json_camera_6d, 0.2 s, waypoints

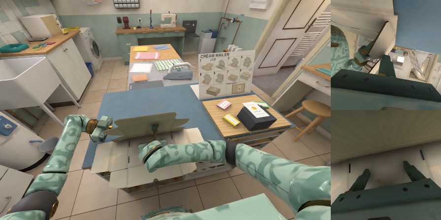R -63 165 545, -14 11 98, 98 -15 16, 93. L -193 108 529, 95 23 18, 4 -72 69, 0. Base. Head -12 46. Camera 525, 0 -70 -72
{"right": {"position": [-0.063, 0.165, 0.545], "rotation": [-0.168, -0.982, 0.089, 0.976, -0.152, 0.157], "gripper": 0.093}, "left": {"position": [-0.193, 0.108, 0.529], "rotation": [-0.294, 0.653, 0.699, 0.043, -0.721, 0.692], "gripper": 0.000}, "base": [0.000, 0.000, 0.000], "head": [-0.201, 0.798]}

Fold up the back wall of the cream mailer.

{"right": {"position": [-0.062, 0.174, 0.554], "rotation": [-0.170, -0.979, 0.112, 0.978, -0.153, 0.143], "gripper": 0.094}, "left": {"position": [-0.206, 0.094, 0.554], "rotation": [-0.255, 0.676, 0.691, -0.005, -0.716, 0.698], "gripper": 0.000}, "base": [0.000, 0.000, 0.000], "head": [-0.200, 0.798]}
